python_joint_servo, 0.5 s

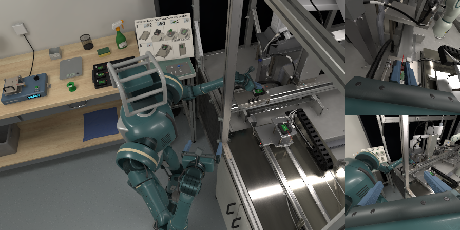R joints 57 42 -2 120 -57 85 -18, 328 -141 432, 3 96 -28, 99 1 15, 110. L joints 8 36 18 102 -162 68 19, 519 546 89, 71 38 -59, 47 -88 0, 11. Torso joints 476. Base. Camera 450 -717 1368, -24 58 -78, 96 27 -9
right.servo_j([1.002, 0.736, -0.031, 2.098, -0.998, 1.483, -0.314])
right.gripper.move(0.110)
left.servo_j([0.147, 0.633, 0.320, 1.785, -2.826, 1.181, 0.337])
left.gripper.move(0.011)
torso.move(0.476)
base.move(0.000, 0.000, 0.000)

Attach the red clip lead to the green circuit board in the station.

right.servo_j([1.002, 0.735, -0.033, 2.097, -0.998, 1.483, -0.315])
left.servo_j([0.195, 0.637, 0.292, 1.706, -2.824, 1.143, 0.321])
left.gripper.move(0.000)
